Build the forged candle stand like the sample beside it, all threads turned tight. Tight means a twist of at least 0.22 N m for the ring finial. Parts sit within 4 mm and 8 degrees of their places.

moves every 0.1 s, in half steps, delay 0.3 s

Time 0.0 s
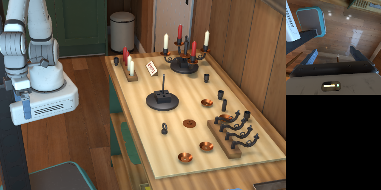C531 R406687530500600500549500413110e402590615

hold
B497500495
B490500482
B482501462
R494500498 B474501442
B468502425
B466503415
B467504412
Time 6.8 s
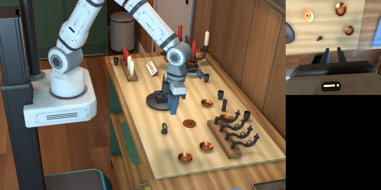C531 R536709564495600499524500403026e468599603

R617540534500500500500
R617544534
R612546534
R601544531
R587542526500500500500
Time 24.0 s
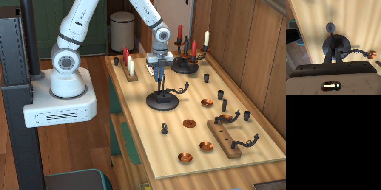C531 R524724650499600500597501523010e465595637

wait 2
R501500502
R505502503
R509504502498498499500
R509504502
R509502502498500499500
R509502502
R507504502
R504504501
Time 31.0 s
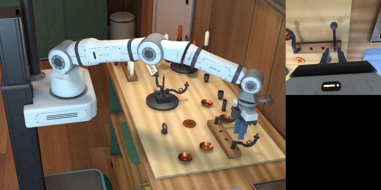C531 R596728554494600499525501403026e514658591

hold
R500500500
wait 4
R498506501
R496514499501502502500
R496522499
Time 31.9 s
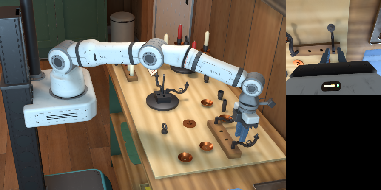C531 R597730553495600499524500403026e515663590

R498526499
R498524501
R500518500499500498474
hold
R500502500
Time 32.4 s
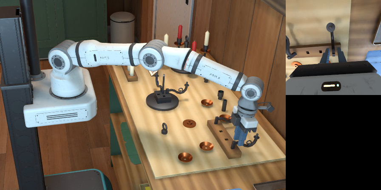C531 R596735553494600499524501403026e515664590

hold
hold
hold
hold
hold
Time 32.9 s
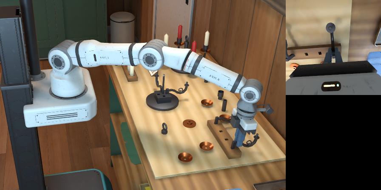C531 R596737553494600499524500403010e515664590

R500482500
R501464502
R498452507500504500500
R488454516500510500500
R472458538499522498500
R452464562499534498500
R436470581499544498500
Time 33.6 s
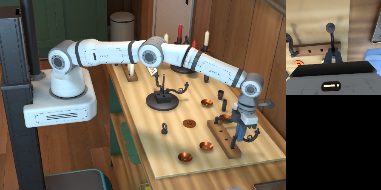C531 R596729555494600499520500402010e514658591

R431478589502550499500
R425482593502552499500
R425484593500552500500
R426488595500552500500
R426490595499554498500
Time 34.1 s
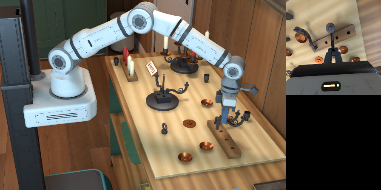C531 R582722573496600501485500401010e504632600

R426492595499554498500
R425494593500554500500
R425496593500554500500
R425498593500552500500
R425498593499552498500
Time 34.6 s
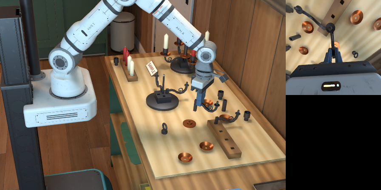C531 R560720601499600501436500423010e486608616

R429502590498552499500
R435506582498548501500
R444508571500542500500
R460512549500530500500
R476514530500518500500
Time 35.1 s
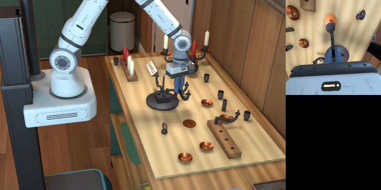C531 R543720623501600500410500457010e475600625

R490512515500510500500
R497506505
R500502500
hold
hold
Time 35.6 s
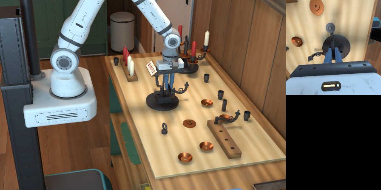C531 R535724633501600499403500477010e471597630

hold
hold
R500500500
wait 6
R498500499
R493500498
R491502498
R489504499
R489504499
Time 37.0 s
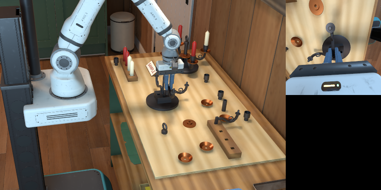C531 R535724632501600499403500477010e471597630

R489502499
R493502498
R498504499
R500504500
R500504500
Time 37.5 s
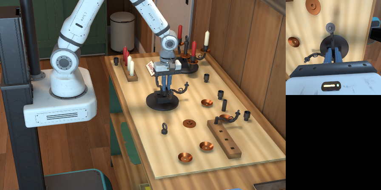C531 R532726632501600499403501477010e470597630

R498506501
R498508501
R500510500
R499510498
R499510498
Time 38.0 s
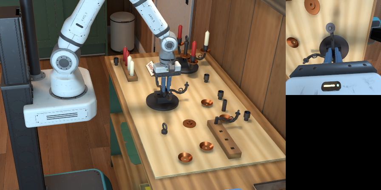C531 R532727632501600499403501477010e471597630

R500510500
R498510501500500500500
R498510501
R500510500
R500512500
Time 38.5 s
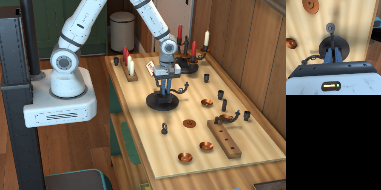C531 R532730632501600500403501477010e474599630

R500510500
R500508500
R499506498
hold
R500500500
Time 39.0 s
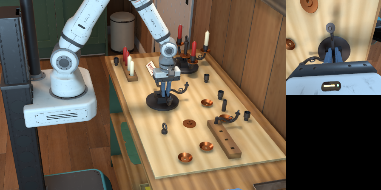C531 R532734632501600500403500476010e476600630

R498500501
hold
hold
R500502500501500502510
hold
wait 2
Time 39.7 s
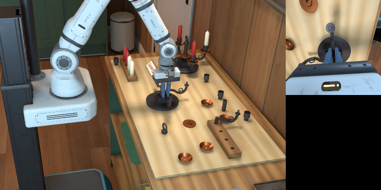C531 R532734632501600500403501477010e477600630

hold
hold
R500490500
R502474499
R512458492499508498506
R531452478498524499500
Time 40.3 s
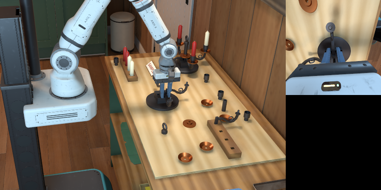C531 R532734632500600500403500477020e477600630

R556458463498542501500
R579470450498560501500
R595484441498570501500
R600496437496574501500
R600504435496576501500
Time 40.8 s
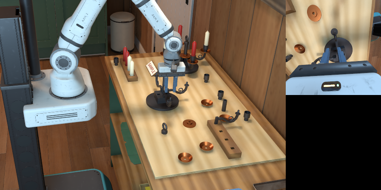C531 R538724628501600499400501493026e474599629

R598508436498576501500
R598512438498574501500
R600518437496574501500
R595522441497572503500
R584526446499566502500
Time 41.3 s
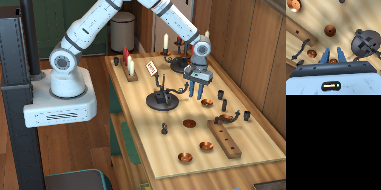C531 R564723611498600497418500558026e490611621

R569526457500552500500
R548524471499536498500
R526518484498520499500
R510512493
R502506499500502500500
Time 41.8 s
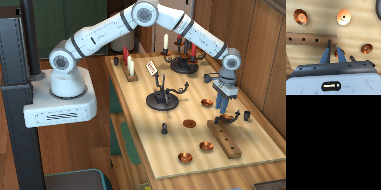C531 R589729596494600499470499595026e510635612

hold
hold
hold
R500500500
hold
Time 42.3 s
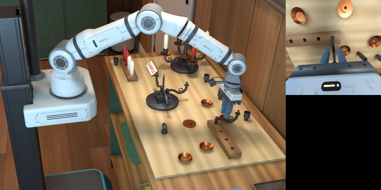C531 R591732594494600499476500597026e511637612

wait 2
R500506500
R500514500
R500522500500502500500
R500526500
R500522500
R500518500500500500474
R500510500
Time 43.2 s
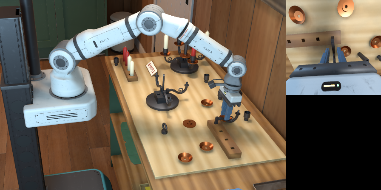C531 R591735594494600499477500597026e512639611

R500504500
hold
hold
hold
hold
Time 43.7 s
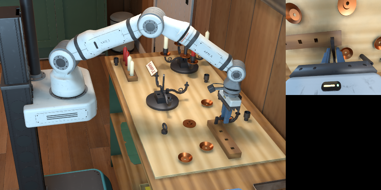C531 R591739594494600499477500597014e513640611

hold
R500480500
R501460502500498500500
R495448504500490500500
R484448509500480500500
R468448518502462499500
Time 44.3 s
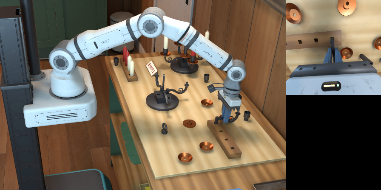C531 R591736594494600499477500597010e512639612

R452448529501444498500
R441450534501430498500
R437452535500424500500
R436456536500424500500
R436458538502424499500
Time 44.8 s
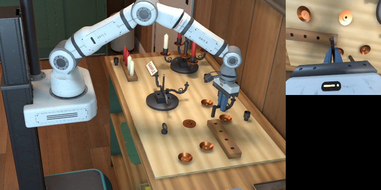C531 R585724598495600498451500587010e505627614

R434460538502424499500
R436462538502422501500
R436466536502422501500
R436466538502422501500
R436468538502424499500
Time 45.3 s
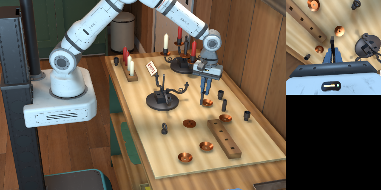C531 R566712609499600496404500528010e485606622

R436470538502424499500
R434472538502422501500
R436472538501422502500
R436476538501424502500
R434478538503424503500
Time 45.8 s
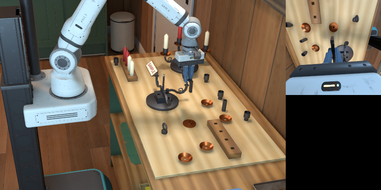C531 R549704619502600497410500457010e468596626

R434482536503422503500
R436486536501422502500
R436492538501424502500
R436500538501424502500
R441516532501432502500
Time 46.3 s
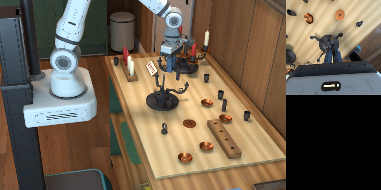C531 R533699628501600499454500411010e454590629

R450532527501442502500
R470550517501464502500
R488566508500484500500
R498582501
R500586500
